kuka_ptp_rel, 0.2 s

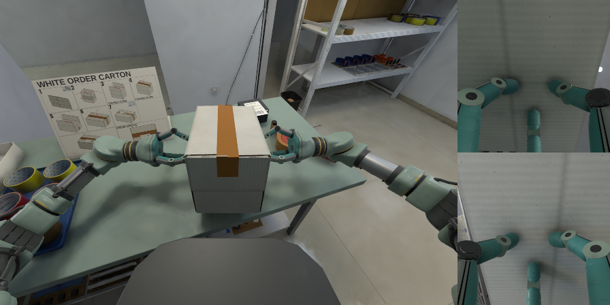R joints 55 50 -67 89 -37 66 -75, 495 -101 165, -3 100 0, -63 -2 -78, 43, tips 0 -30 146, 26 15 146, -26 15 146. L joints 38 46 -39 95 -58 69 -59, 487 115 166, 4 -100 -1, 63 2 77, 44, tips 0 30 147, 26 -15 147, -26 -15 146. Torso joints 314. Base. Head 0 46. Camera 106 0 550, 69 0 -72, 0 -100 0

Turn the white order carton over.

R: PTP_REL {A1 3.35, A2 1.11, A3 -3.42, A4 1.39, A5 3.04, A6 -1.67, A7 10.26}
R: GRIP(44.0)
L: PTP_REL {A1 1.74, A2 1.09, A3 -1.42, A4 0.88, A5 1.86, A6 -1.12, A7 11.00}
L: GRIP(44.2)
L: SET_index({index_x -0.9, index_y 0.3, index_z -0.5})
SET_torso({t1 1.2})
